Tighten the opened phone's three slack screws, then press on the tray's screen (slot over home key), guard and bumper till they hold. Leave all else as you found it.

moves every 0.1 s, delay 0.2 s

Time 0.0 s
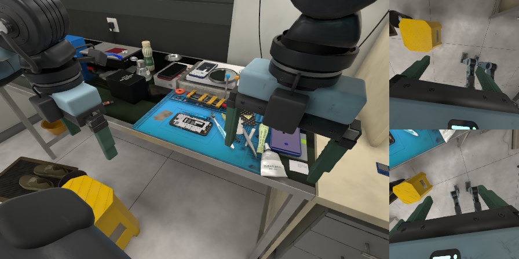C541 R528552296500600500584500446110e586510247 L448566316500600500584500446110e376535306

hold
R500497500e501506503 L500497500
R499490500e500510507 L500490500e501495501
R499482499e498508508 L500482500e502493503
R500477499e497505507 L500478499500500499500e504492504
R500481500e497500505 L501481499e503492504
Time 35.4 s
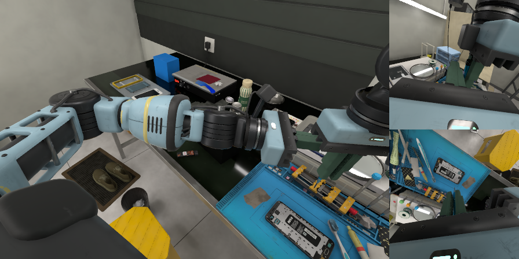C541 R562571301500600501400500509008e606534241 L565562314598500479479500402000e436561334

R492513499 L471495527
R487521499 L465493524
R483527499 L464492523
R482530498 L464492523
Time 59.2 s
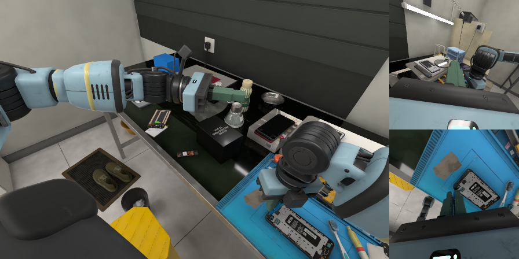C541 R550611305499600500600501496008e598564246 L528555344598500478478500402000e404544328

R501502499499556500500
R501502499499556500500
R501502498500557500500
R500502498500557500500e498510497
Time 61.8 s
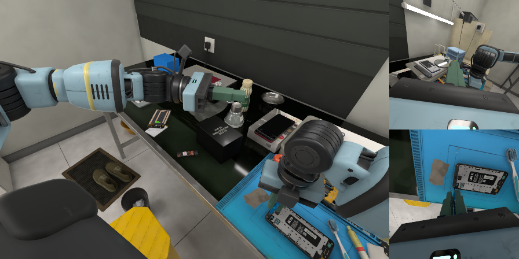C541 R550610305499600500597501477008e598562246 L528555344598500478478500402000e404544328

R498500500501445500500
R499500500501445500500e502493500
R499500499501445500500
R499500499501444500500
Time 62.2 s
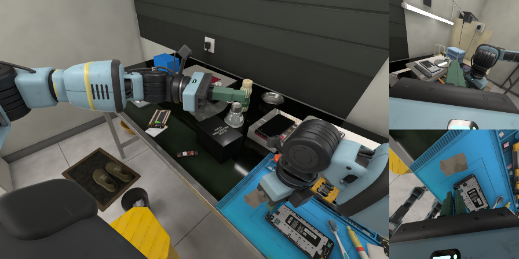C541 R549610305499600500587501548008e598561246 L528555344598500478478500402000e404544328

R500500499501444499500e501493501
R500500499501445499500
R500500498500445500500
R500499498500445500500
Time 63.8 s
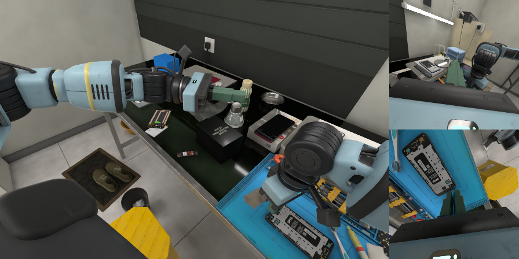C541 R550610304500600500409500458008e600554246 L528555344598500478478500402000e404544328

R499502500500538500500
R499502500499551501500
R498502500499556501500e499503501
R498502500499557500500
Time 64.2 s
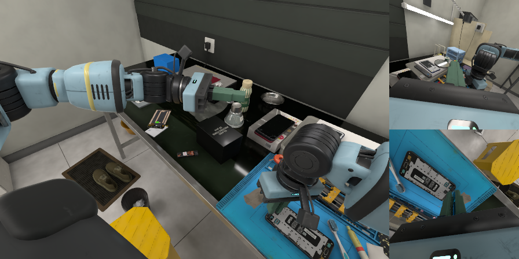C541 R550611304500600500400500502008e600554246 L528555344598500478478500402000e404544328

R499502500499557500500
R499502501499557500500
R499502501499558500500e498505500
R500502501499554500500
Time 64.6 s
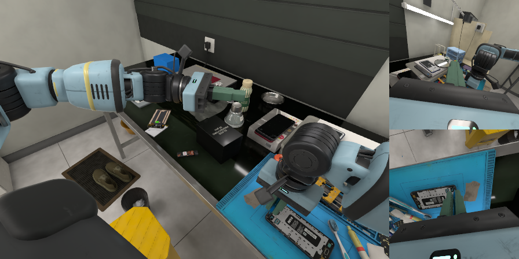C541 R549611304500600500437500577008e600556246 L528555344598500478478500402000e404544328

R500502500500533500500
R500502500500512500500
hold
hold
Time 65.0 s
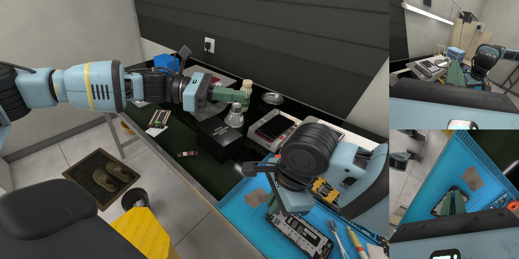C541 R549611305500600501494499600008e599558247 L528555344598500478478500402000e404544328

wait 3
R500502500499524500500
R500502501499548500500e499504500
R500502501499556501500
R500502501499557501500
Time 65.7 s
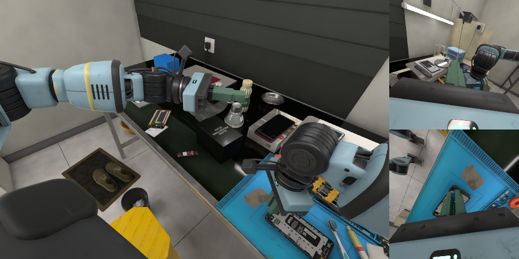C541 R549611305500600500519500598008e599559247 L528555344598500478478500402000e404544328

R501502501499558500500e498507500
R501502500499558500500
R501502500499558500500e500506498
R501502500499554500500
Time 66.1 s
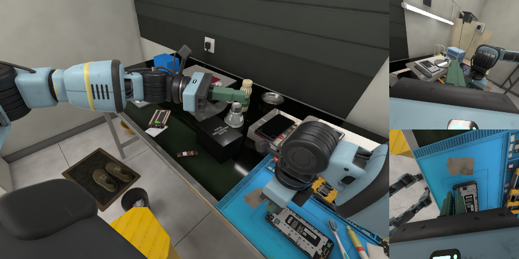C541 R549611305499600500581500558008e598561247 L528555344598500478478500402000e404544328

R501502500500533500500
R500502499500512500500
hold
hold
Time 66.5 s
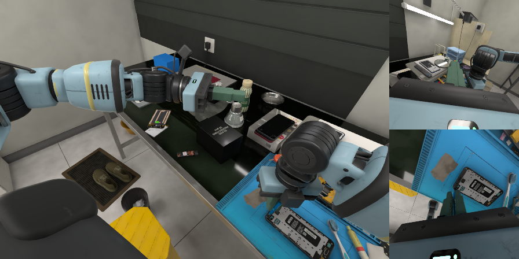C541 R550611305500600500600500490008e598563246 L528555344598500478478500402000e404544328

hold
hold
R500502500
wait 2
R500502499500523501500
R501502499499547501500
R501502499499556500500e499507499
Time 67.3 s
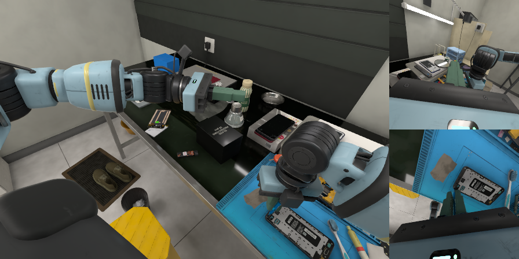C541 R550611305500600500599500483008e598563246 L528555344598500478478500402000e404544328

R501502499499557500500
R501502499499557501500
R500502498499557501500e498510497
R500502498499557500500
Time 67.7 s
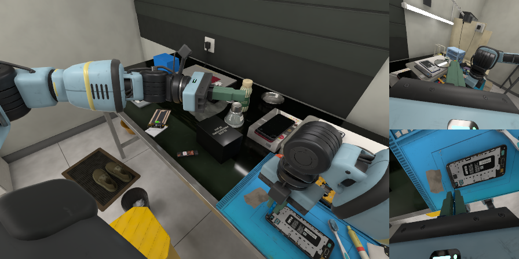C541 R550610305499600500544500410008e597567245 L528555344598500478478500402000e404544328

R499502498499553500500
R500502499500533500500
R500502499500512500500
hold
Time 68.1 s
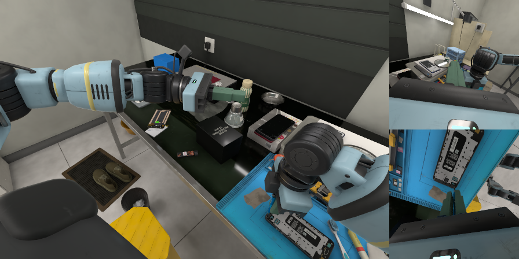C541 R550611305500600500477500403008e596571245 L528555344598500478478500402000e404544328

R500502500
hold
hold
hold
hold
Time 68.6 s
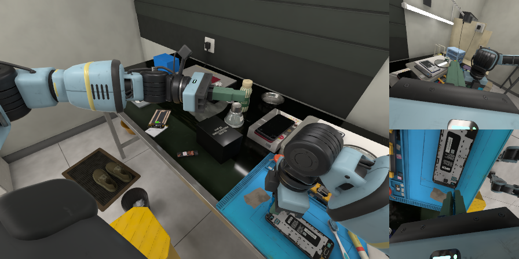C541 R550611305500600500472500404008e596571245 L528555344598500478478500402000e404544328

R500500500
R500498500500496500500
R500497500500476500500e503491501
R501497500500455500500
R501498501501447500500
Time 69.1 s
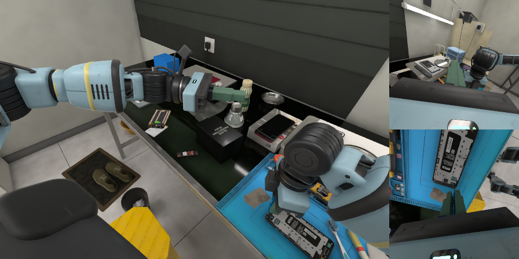C541 R550610304500600500474500403008e596571245 L528555344598500478478500402000e404544328

R500500501501445500500
R499500501500445500500e502489503
R499500501500445500500
R499499501501445500500
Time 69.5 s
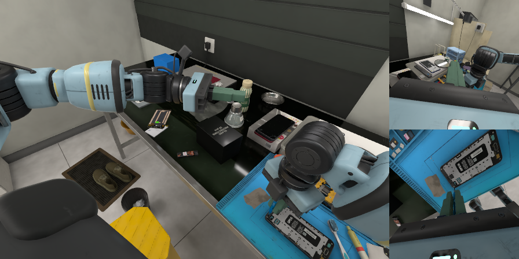C541 R550610305499600500557501418008e598566245 L528555344598500478478500402000e404544328

R499500501501445500500
R498500501501445500500
R498500500500445499500e501490502
R498500499500444499500
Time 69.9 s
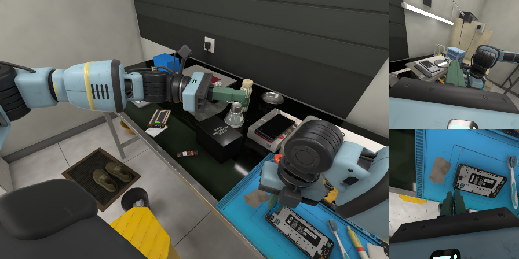C541 R550610305499600500599501487008e598563246 L528555344598500478478500402000e404544328

R499500500501444500500
R499500499501445500500
R499500499500445500500e501492501
R499500499500445500500
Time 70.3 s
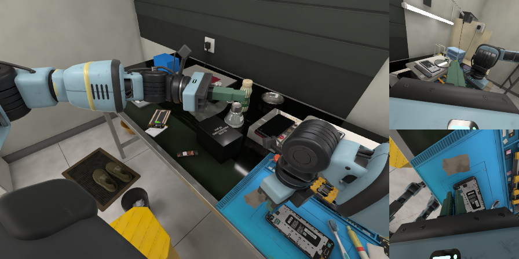C541 R549610305499600500575500566008e599560246 L528555344598500478478500402000e404544328

R500499499501445500500
R500500498501445500500
R500500499501445500500e502493500
R500500499501445500500
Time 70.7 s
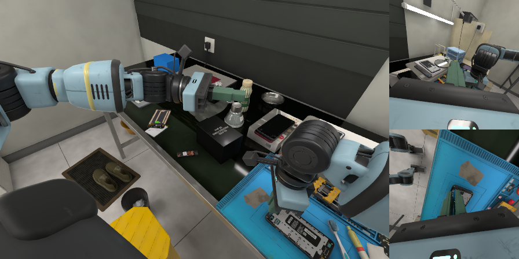C541 R549610304499600500500500600008e599557246 L528555344598500478478500402000e404544328

R501500499501445499500
R501500499501445499500
R501500499500445500500
R501500500500445500500e501494500
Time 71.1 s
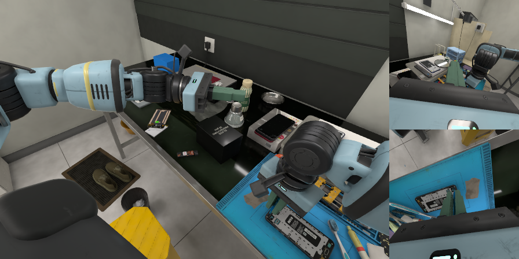C541 R549610304500600500433500574008e600555246 L528555344598500478478500402000e404544328

R502500500501445500500
R502500500501445500500
R501500500500449500500
R501501500500472500500
